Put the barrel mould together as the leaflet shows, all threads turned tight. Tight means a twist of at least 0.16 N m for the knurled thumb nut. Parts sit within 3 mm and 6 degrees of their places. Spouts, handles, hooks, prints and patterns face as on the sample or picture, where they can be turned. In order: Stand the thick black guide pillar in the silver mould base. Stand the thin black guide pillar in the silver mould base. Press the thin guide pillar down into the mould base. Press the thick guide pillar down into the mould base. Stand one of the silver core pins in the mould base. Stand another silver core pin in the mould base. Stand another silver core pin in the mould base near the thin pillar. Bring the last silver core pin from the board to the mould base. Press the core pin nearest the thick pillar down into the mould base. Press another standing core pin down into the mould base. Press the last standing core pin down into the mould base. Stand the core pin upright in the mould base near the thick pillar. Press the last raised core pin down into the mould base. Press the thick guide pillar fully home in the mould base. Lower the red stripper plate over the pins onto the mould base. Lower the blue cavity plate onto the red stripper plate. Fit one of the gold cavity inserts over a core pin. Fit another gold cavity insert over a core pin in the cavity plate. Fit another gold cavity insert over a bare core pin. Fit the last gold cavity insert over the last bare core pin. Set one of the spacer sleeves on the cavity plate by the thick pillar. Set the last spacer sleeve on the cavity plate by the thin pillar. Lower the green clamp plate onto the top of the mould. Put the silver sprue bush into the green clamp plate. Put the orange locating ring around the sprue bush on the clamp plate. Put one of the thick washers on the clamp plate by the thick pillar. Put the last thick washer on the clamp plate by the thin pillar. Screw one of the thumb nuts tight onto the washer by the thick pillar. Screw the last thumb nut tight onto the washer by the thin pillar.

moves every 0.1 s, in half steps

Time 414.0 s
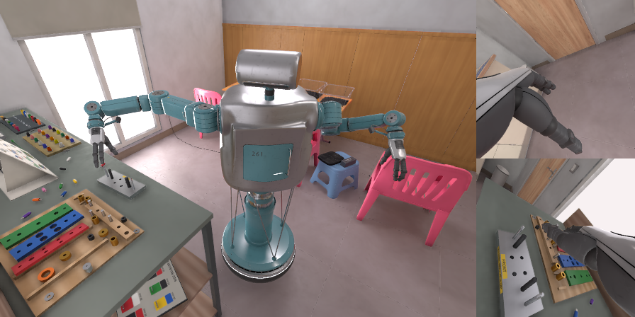C534 R357638458507597476528475407036t570584590i527633607m505637617e410595511 L664656457500600500497500600096t515512623i521394624m504394625e618635524

Rt492509494i498500501m499505496
Rt498494505i494480516m499478513
Rt493479512i490447526m499433515
Rt482465511i493421521m501403484
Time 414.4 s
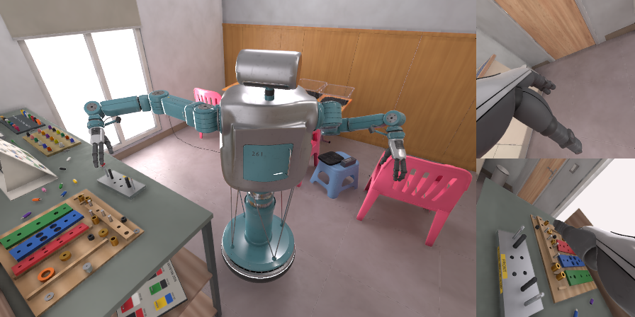C534 R357638458507597476528475407012t558595583i521620617m503623623e410595511 L664656457500600500497500600096t515512623i521394624m504394625e618635524

Rt470456501i497429508m503420457
Rt471463494i500456498m502459454
Rt480475493i500485497
Ri500497499m501497492
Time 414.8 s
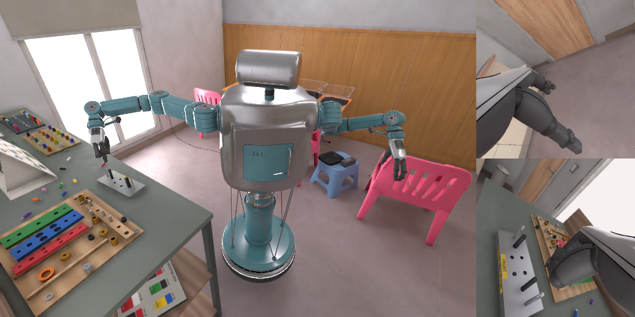C534 R357638458507597476528475407000t530553585i517552626m506544581e410595511 L664656457500600500497500600096t515512623i521394624m504394625e618635524

Rt494497496i500496499m500500495
R500504500t497498498
R499512498i500498499
R497524500t499499499m500500499
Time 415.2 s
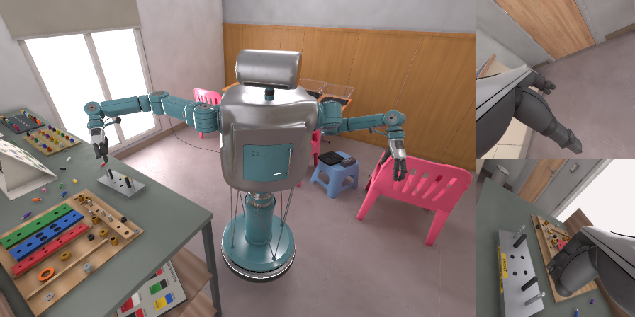C534 R357639458507597476528475407000t522545581i517548625m506544575e410596511 L664656457500600500497500600096t515512623i521394624m504394625e618635524

R497538500
R497542500i500499500
R500534500501498502500i500498500
R500524500i500499500
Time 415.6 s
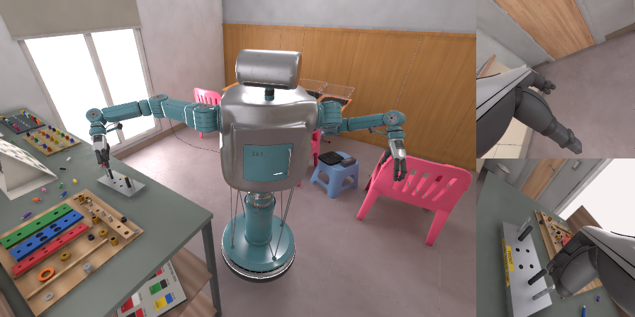C534 R356647458507597476529475407000t521545581i517548624m506544574e409600510 L664656457500600500497500600096t515512623i521394624m504394625e618635524

R500516500i500501500
R498516501i500501500
R497524500
R496532501
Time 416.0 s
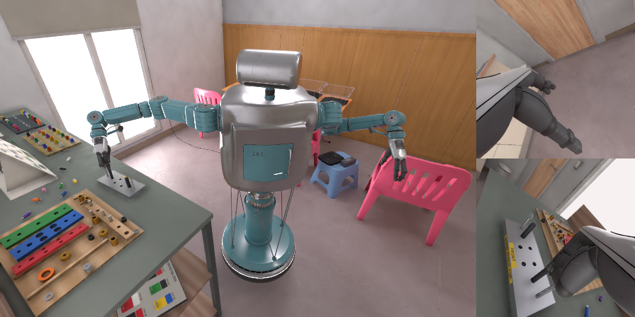C534 R356649458507597476529475408000t521544580i518546624m506544574e409601510 L664656457500600500497500600096t515512623i521394624m504394625e618635524

R496536501502500499500
R497532503
hold
hold
R497522503i499504502
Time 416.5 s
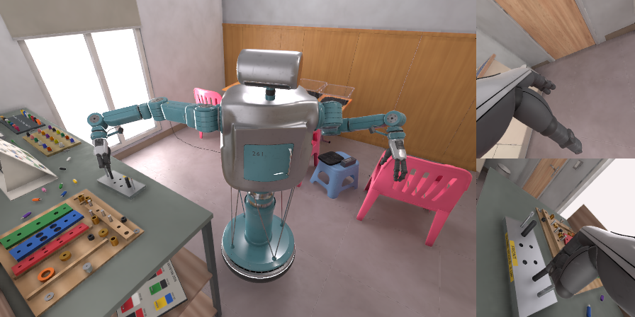C534 R356651458507597475529474408000t521544580i518544623m506544574e408603509 L664656457500600500497500600096t515512623i521394624m504394625e618635524

R498514501i499505502
R500508500i499505502
R500500500i499506502
R500496500
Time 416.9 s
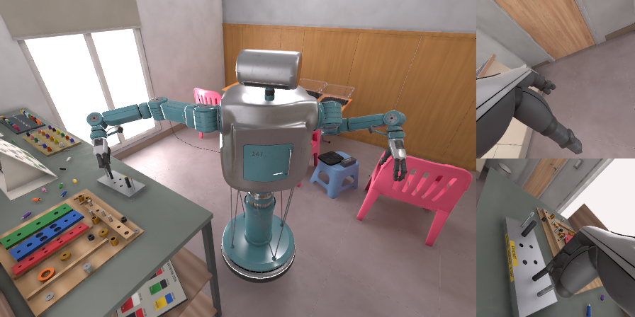C534 R356650458508597476529475408000t521544580i517547624m506544574e409602509 L664656457500600500497500600096t515512623i521394624m504394625e618635524

R503494497
R514488491
R526482484i500499500e514482520
R542482475i500497499
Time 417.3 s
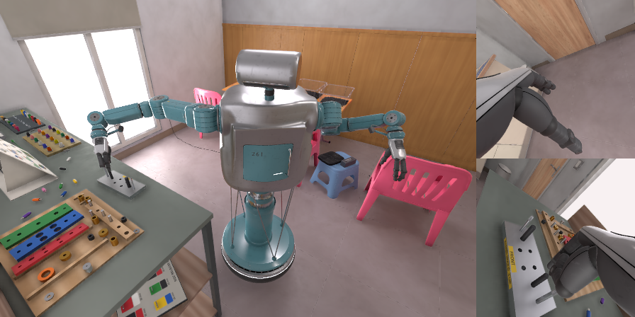C534 R359648456507597476529475407000t521544580i517551626m506544574e410600512 L664656457500600500497500600096t515512623i521394624m504394625e618635524

R556486467
R563490463
R567494462i500499500
R563498463
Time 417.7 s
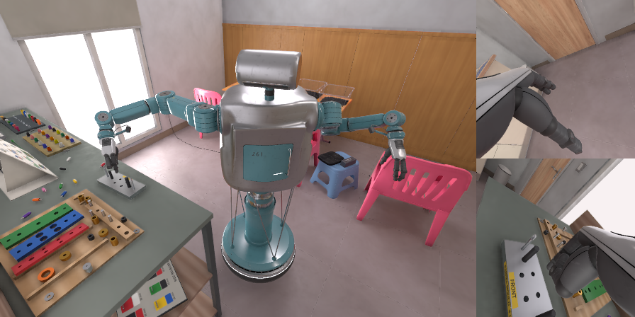C534 R372646448507597477529476407000t521544580i517549625m506544574e417598519 L664656457500600500497500600096t515512623i521394624m504394625e618635524

R556502467e520472517
R539510475e508462506
R525516487e501470502
R511514494e500488500
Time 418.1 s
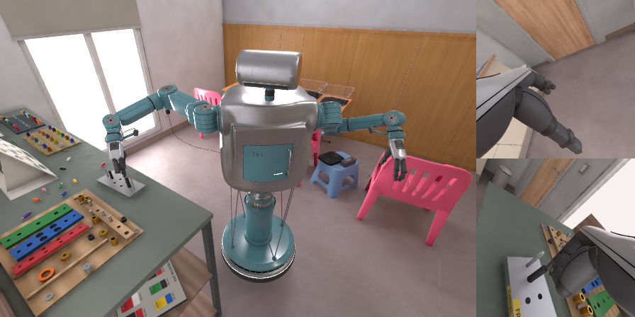C534 R381647443507597477529475407000t521544580i517547624m506544574e419592521 L664656457500600500497500600096t515512623i521394624m504394625e618635524

R503514500
R498520501
R497530503
R497536505
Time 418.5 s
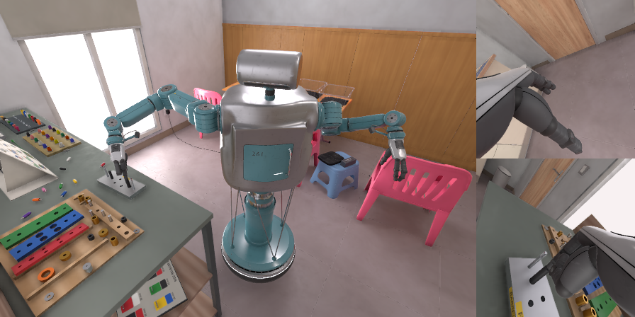C534 R381649443508597475529474408000t521544580i517551625m506544574e419593521 L664656457500600500497500600096t515512623i521394624m504394625e618635524

R496540508
R495534507
hold
Ri501495499
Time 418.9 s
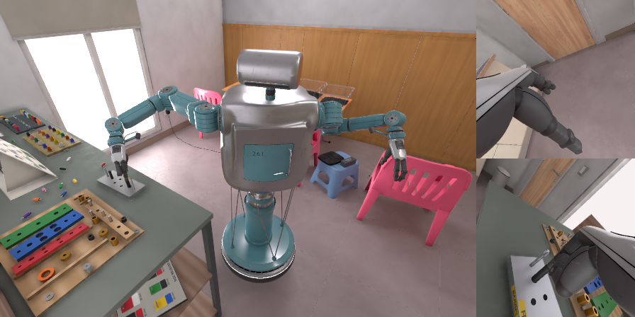C534 R381650443508596474529473408000t521544580i517552626m506544574e419594521 L664656458500600500497500600096t515512623i521394624m504394625e618635524

Ri501495498
Ri501493498
R495538504i501493498
R495542507i502489496
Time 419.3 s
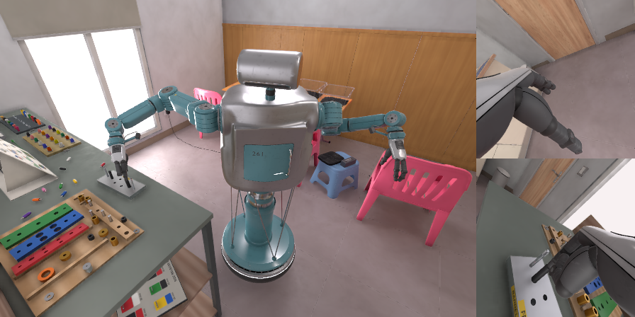C534 R381650443508596473528472408000t521544580i516553626m506544574e419594521 L664656458500600500497500600096t515512623i521394624m504394625e618635524

Ri502490497
hold
R495542504i502487496
Ri502488496
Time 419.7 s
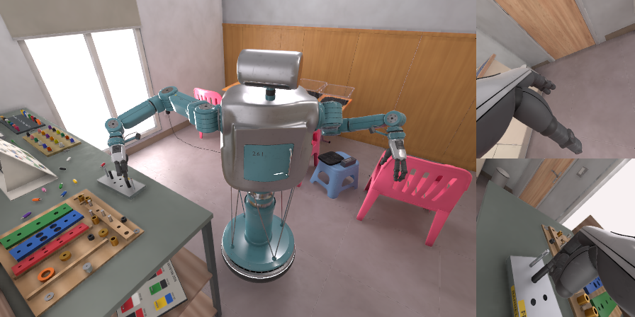C534 R381650443508596473528472408000t521544580i516553626m506544574e419595521 L665656458500600500497500600096t515512623i521394624m504394625e618635524

R497540505i502487496
R495532504i502486495
R495522504
R497510503i502486495
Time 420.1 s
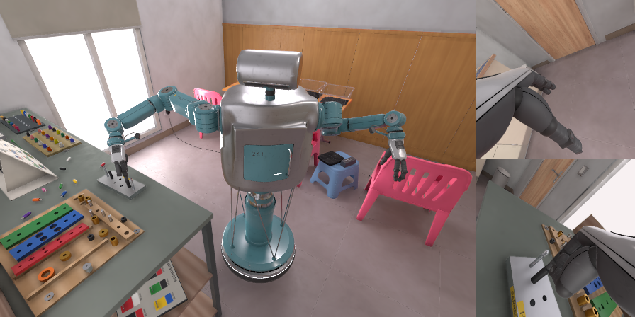C534 R381650442508596474529473408000t521544580i517548625m506544574e419594521 L664656457500600500497500600096t515512623i521394624m504394625e618635524

R497502503
R498498501i502491496
R497492503i502492496
R488478502508500504500
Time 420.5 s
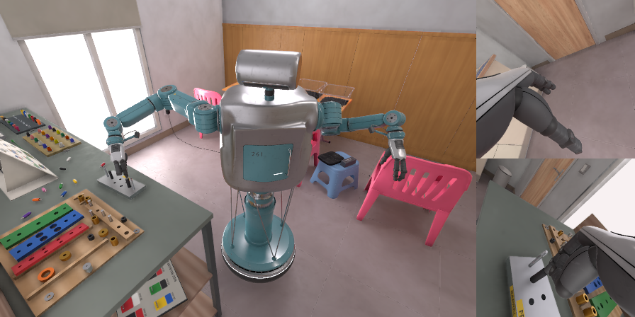C534 R381649443508597476529475408000t521544580i520539621m506544574e419593521 L664656457500600500497500600096t515512623i521394624m504394625e618635524

R476462499515500506500i499503502
R456452495524500506500i498507503
R442450493530500508500i498507503e462434448
R445466494525500508500e465446449
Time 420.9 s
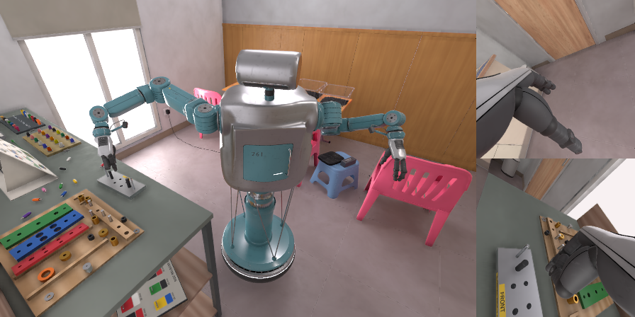C534 R371639443502600494530494405000t521544580i519544623m506544574e414582514 L664656457500600500497500600096t515512623i521394624m504394625e618635524

R458484496518500506500e472472461
R476496499i499502501e485488479
R492500499504500502500e496496493
hold
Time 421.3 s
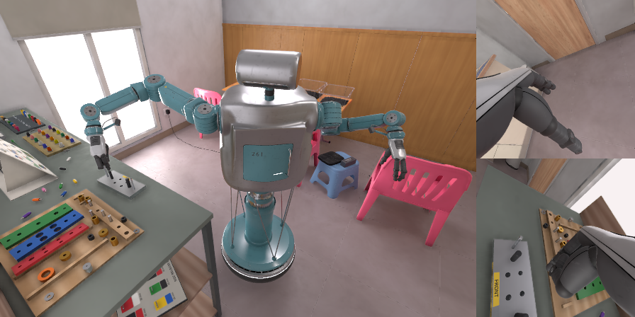C534 R367638443500600501530501405000t521544580i518546624m506544574e410578508 L664656457500600500497500600096t515512623i521394624m504394625e618635524

Ri499502501
hold
Rt499500508i499510503m500500504
Rt498491529i499524504m499505522
Rt495467543i502544503m499528544
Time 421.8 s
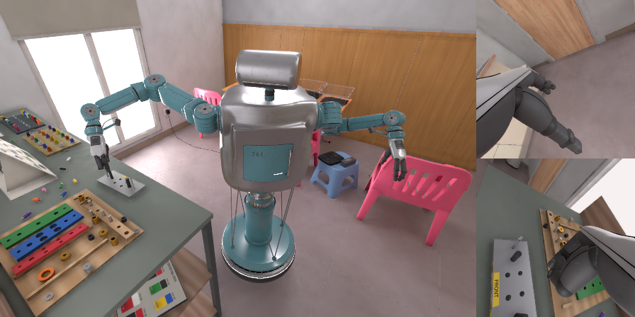C534 R367638443500600501530501405000t521544589i517555627m506543580e410578508 L664656457500600500497500600096t515512623i521394624m504394625e618635524

Rt495449535i504548498m500552545
Rt496453517i505534497m501553529
Rt498470501i503519496m501534510
Rt499487498i504512497m501520501
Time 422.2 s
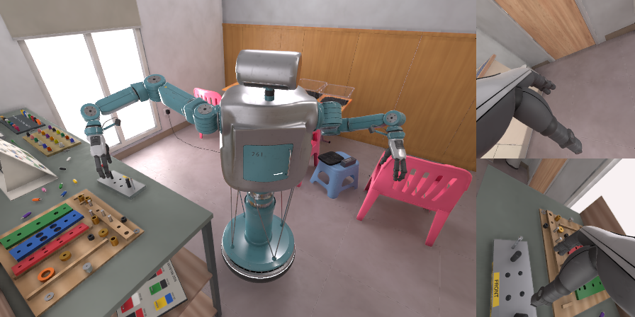C534 R367638443500600501530500405088t515494624i521596627m506597626e410578508 L664656457500600500497500600096t515512623i521394624m504394625e618635524

hold
Rt500497499
R497498497t500509501i501496500m500494499
R493490485497500500500t500515501i500489500m500488499
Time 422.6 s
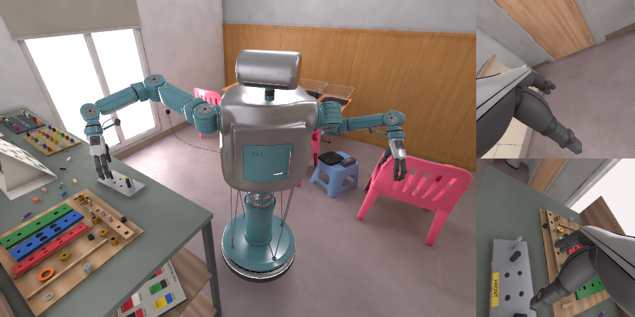C534 R366637442500600500530500405094t515492624i524601626m506602625e410578508 L664656457500600500497500600096t515512623i521394624m504394625e618635524

R486492467496500498500t500516501i500488500
R479504450493500498500t500513500m500489500
R471518433492500499500t500512500i500493499m500487500
R467526423490500498500t500514500i500489500m500488500
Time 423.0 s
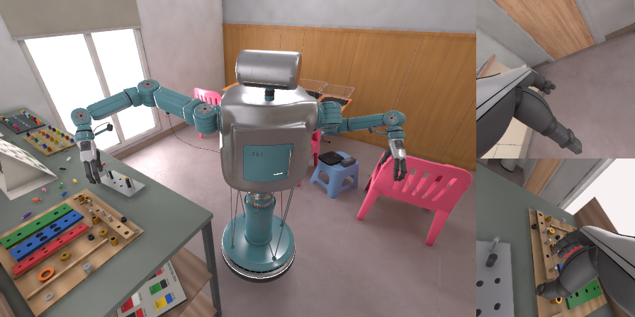C534 R361639430501600495530495405063t515510624i523589625m506587625e404581501 L664656457500600500497500600096t515512623i521394624m504394625e618635524

R467530423490500498500t500513500i500487500m500488500
R471532431490502498500t500511500i500487500m500488500
R476530447492502499500t500509500i500488500m500488500
R486530467494500499500t500508500i500488500m500488500
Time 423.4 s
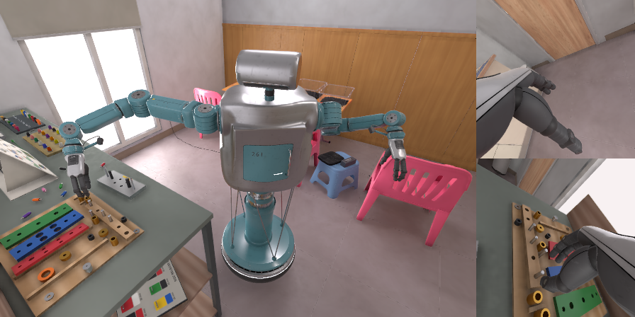C534 R356645417504599489529488405035t515523624i523573625m506573625e398588489 L664656457500600500497500600096t515512623i521394624m504394625e618635524

R493524482t500499500i500499500m500499500
Rt501505499i500498500m500498500
Rt500502500i500497500m500497500
Ri500497500m500498500
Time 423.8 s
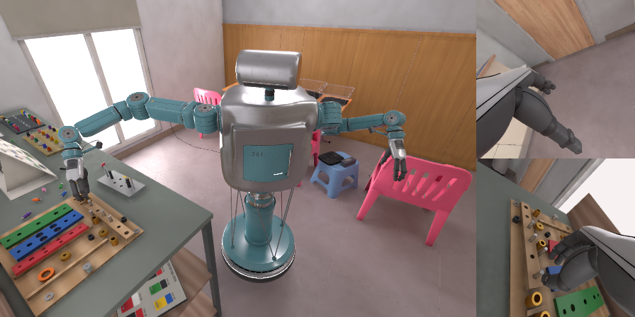C534 R355648415504599488529487405027t515527624i523569625m506568625e397590487 L664656457500600500497500600096t515512623i521394624m504394625e618635524

Rt500506499i500496499m500496499
R500502500t500499500i501500500m501500500
R501514502t500504499i500498500m500497500
R501526502t500499501i500500501m500500501
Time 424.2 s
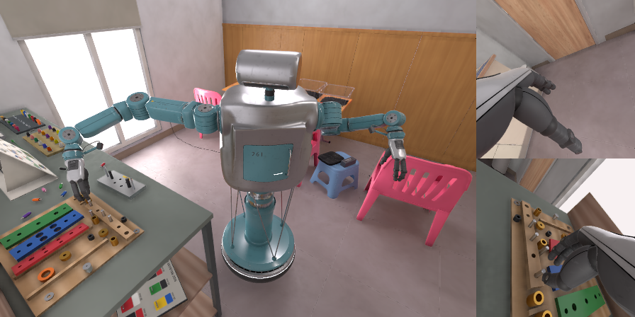C534 R356650415503599488529488405023t515529624i524567625m507566625e397590487 L664656457500600500497500600096t515512623i521394624m504394625e618635524

R501532502t500501500m500499500
R500534500t500506499i500497499m500497499e501524502
R500530500t500499500i500499500m500499500e501524502
R500524500
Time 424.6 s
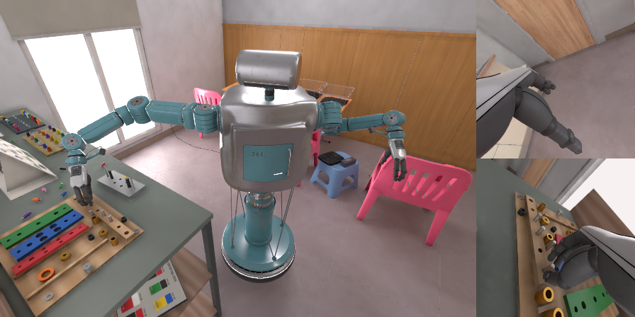C534 R356655415504599488529487405018t515532624i524565625m506564625e396594487 L664656457500600500497500600096t515512623i521394624m504394625e618635524

R500514500m500501501
Rm500501500
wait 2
Rt500505500i500494500m500495500
hold
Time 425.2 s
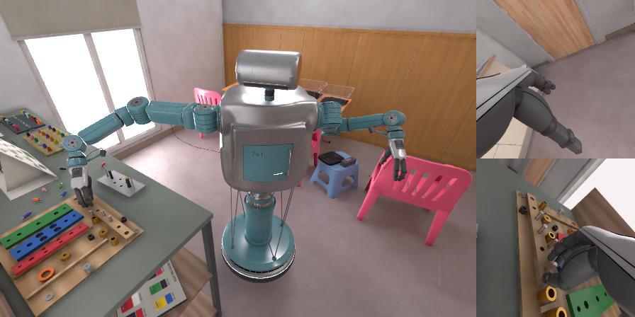C534 R356657415503599488529488405021t515529624i524565626m506565625e396595486 L664656457500600500497500600096t515512623i521394624m504394625e618635524

Ri500494500m500495500
Rt500504500i500494500m500495500
Rt500504500i500494500m500495500
Ri500494500m500495500
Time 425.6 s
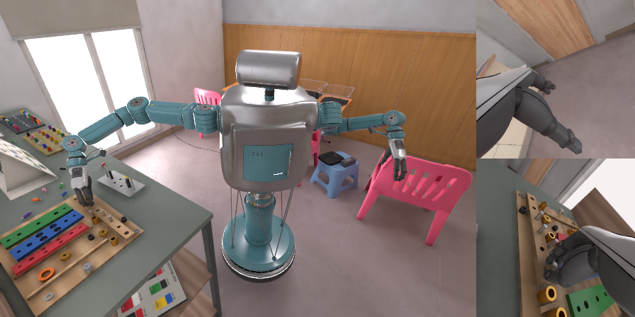C534 R356657415503599488529488405008t515534624i524557626m506558625e396595486 L664656457500600500497500600096t515512623i521394624m504394625e618635524

Rt500504500i500493499m500495500
Rt500504500m500495500
Rt499500500i500498499m500497500
R500500500t500504499i499498499m500498499
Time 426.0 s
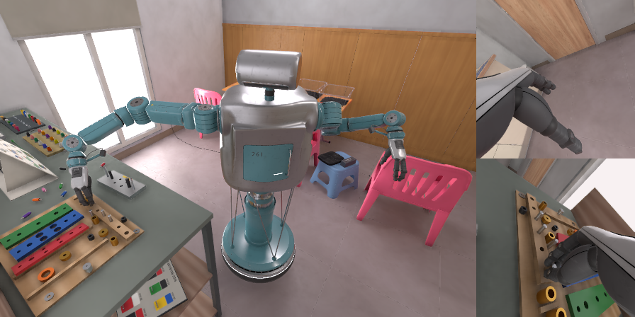C534 R356657415503599488529488405003t515536625i524553626m507554626e396595486 L664656457500600500497500600096t515512623i521394624m504394625e618635524

Rt501509497i498496499m500497498
Rt501508497
Rt501509498i499494499m499496498
Ri499494498
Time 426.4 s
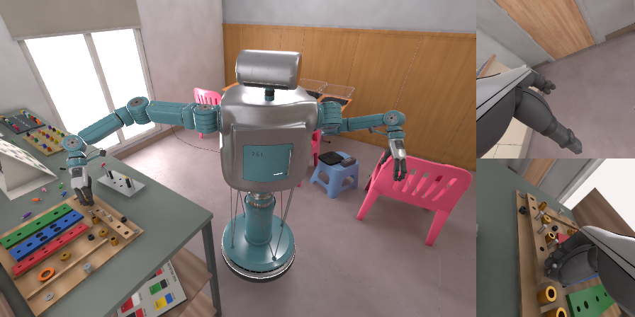C534 R356657415504599488529488405001t515537624i524553626m506554626e396595486 L664656457500600500497500600096t515512623i521394624m504394625e618635524

hold
hold
R500494500
R500484500
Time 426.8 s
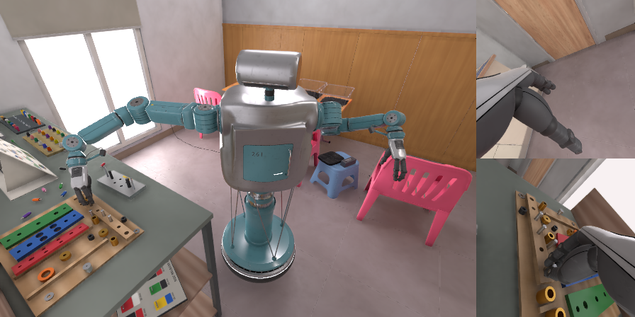C534 R356656415504599488529488405000t515538625i524552626m506554626e396595486 L664656457500600500497500600096t515512623i521394624m504394625e618635524

R500468500500502500500t501508497m500496498
R501454504500504500500t501509497
R505442525500508500500
R511436551500512500500m500495498
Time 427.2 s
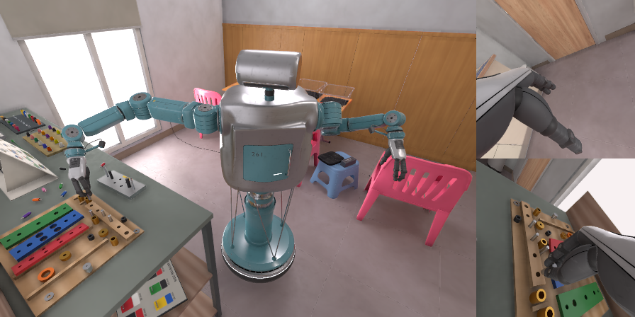C534 R356646419503599488525488404000t515538624i524552626m506554625e398591491 L664656457500600500497500600096t515512623i521394624m504394625e618635524

R517450577497514500500
R522472596497516500500
R523496606499518498500t501510497i498494498
R523512603499518498500t501511496m500495497
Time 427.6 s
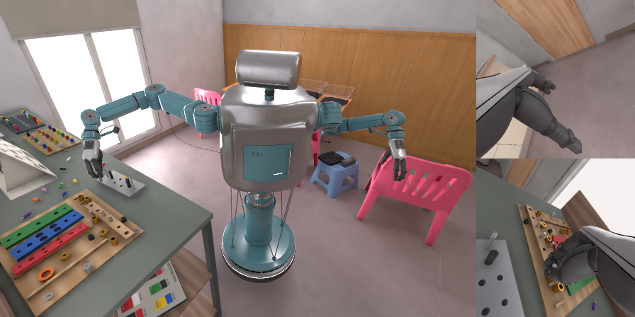C534 R360641436501599487515487402000t515538625i524552626m506554626e408588509 L664656457500600500497500600096t515512623i521394624m504394625e618635524

R519534586499516498500
R515552565499512498500e537516542
R508556538500508500500t500509497
R503546516502506499500t500507498i499495498m499496498
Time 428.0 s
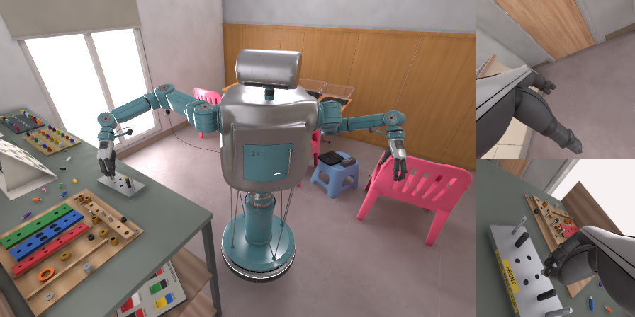C534 R363651451500599486505486401000t515538624i524552626m507554625e417591519 L664656457500600500497500600096t515512623i521394624m504394625e618635524

R500526503
R500508500
R500500500
hold
hold
